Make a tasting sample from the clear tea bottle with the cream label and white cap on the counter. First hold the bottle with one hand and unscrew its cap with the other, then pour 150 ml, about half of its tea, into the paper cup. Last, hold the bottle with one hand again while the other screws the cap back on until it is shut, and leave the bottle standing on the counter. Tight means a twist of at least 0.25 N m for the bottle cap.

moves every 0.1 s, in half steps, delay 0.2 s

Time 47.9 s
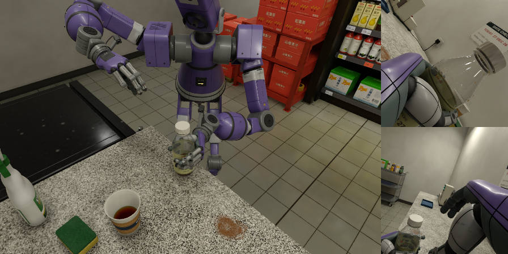C539 R461594407553580471543446427062t515508625i524585626m507586626r490540566e400561506 L489638383414492450449505586045t519474621i522396625m504433623r486431620e577669467

Le495504507
L500504500502500500500
hold
hold
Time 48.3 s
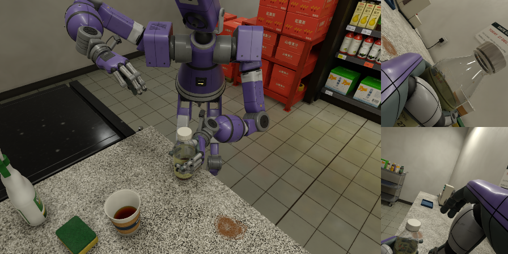C539 R461593407553580471543446428062t515508625i524585626m507586626r490540566e400561506 L489641383414492449449504586045t519474621i522396625m504433623r486431620e575670469

Lt500471488i500508502m500509496r501509498
Lt500490497i500503501m500503499r500503499
Lt500501500i500499500m500499500r500499500
hold
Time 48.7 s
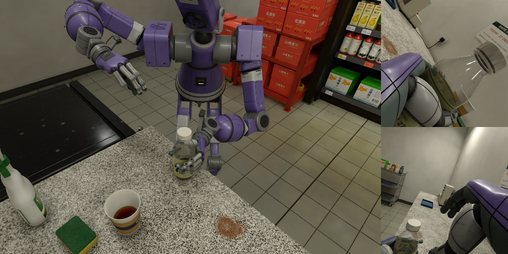C539 R461594407553580471543446428062t515508625i524585626m507586626r490540566e400561506 L489641383414492449449504586046t520475621i522396625m504433623r486431620e575670469

Lt499499500i500499500m500498500r500498500
Lt499499500m500498500r500498500
Lt499504501m500492501r500492501
Lt497520502i499501500m500479501r500483502
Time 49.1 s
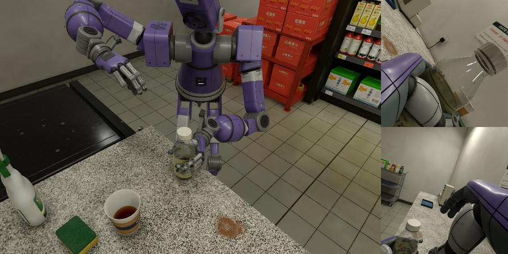C539 R461594407553580471543446428062t515508625i524585626m507586626r490540566e400561506 L490641383414492449449504586052t520479621i522394624m504430623r485429620e575670469

Lt495530501m500476502r502476502
Lt496526500i499500500m500476501r502478500
Lm500483500r501483499
Lm500490500r500490499
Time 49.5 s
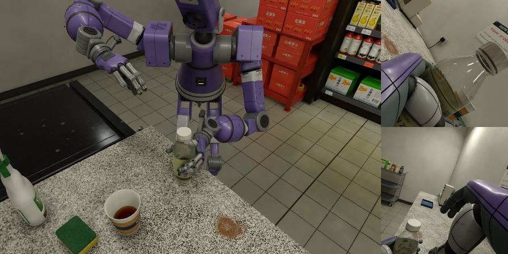C539 R461594407553580471543446428062t515508625i524585626m507586626r490540566e400561506 L490641383414492449449504586087t516503624i521395624m504407625r486407622e575670469

L504500503r500495500
L523498509e515508518
L545496516e525516535
L562494528e537518552
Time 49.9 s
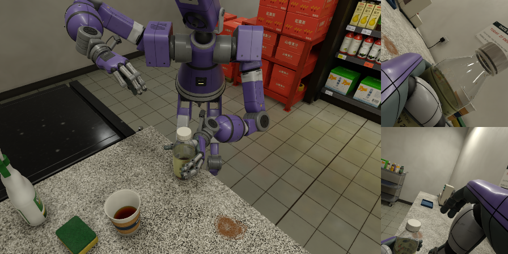C539 R461594407553580471543446428062t515508625i524585626m507586626r490540566e400561506 L490641384414492449449504586096t515512623i521394624m504394625r487393621e577671471

L570490539e555508551
L566480544e566494538
L560472542e566486527
L549470536e557482521
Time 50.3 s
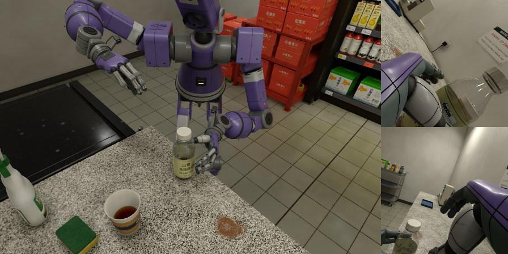C539 R461594407553580471543446428062t515508625i524585626m507586626r490540566e400561506 L504639391414492449449504586096t515512623i521394624m504394625r487393622e588672480

L538476527e543484516
L518488514e519494510
Le506500501
hold
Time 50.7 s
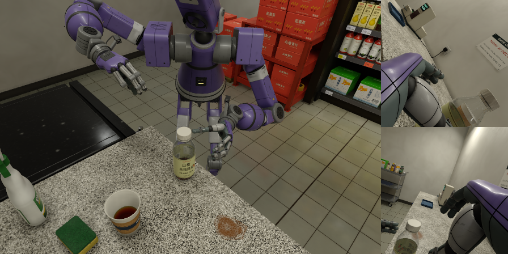C539 R461594407553580471543446428062t515508625i524585626m507586626r490540566e400561506 L514634398414492449449504586096t515512623i521394624m504394625r487393622e597669484

hold
hold
hold
hold
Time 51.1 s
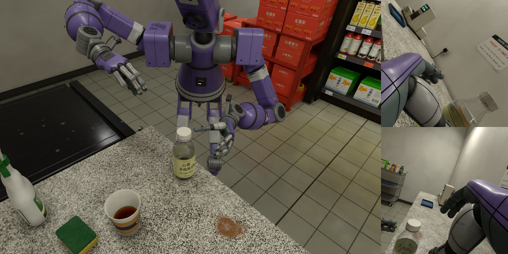C539 R461594407553580471543446428062t515508625i524585626m507586626r490540566e400561506 L514634398414492449449504586096t515512623i521394624m504394625r487393622e597669484

hold
hold
hold
hold
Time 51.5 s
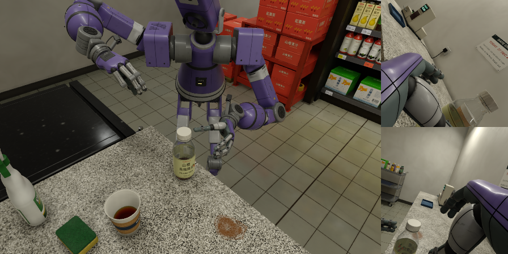C539 R461594407553580471543446428062t515508625i524585626m507586626r490540566e400561506 L514634398414492449449504586096t515512623i521394624m504394625r487393622e597669483

hold
hold
hold
hold
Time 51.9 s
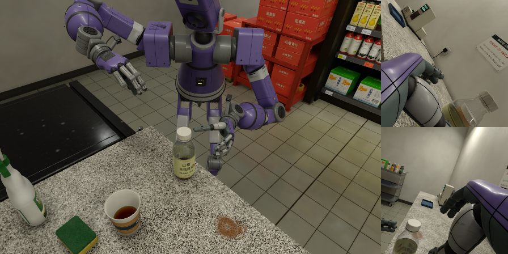C539 R461594407553580471543446428062t515508625i524585626m507586626r490540566e400561506 L514634398414492449449504586096t515512623i521394624m504394625r487393622e597669484

hold
hold
hold
hold
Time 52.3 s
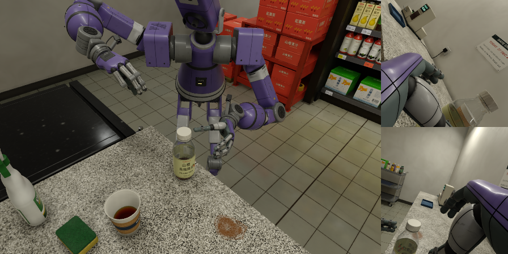C539 R461594407553580471543446428062t515508625i524585626m507586626r490540566e400561506 L514634398414492449449504586096t515512623i521394624m504394625r487393622e597669484

done
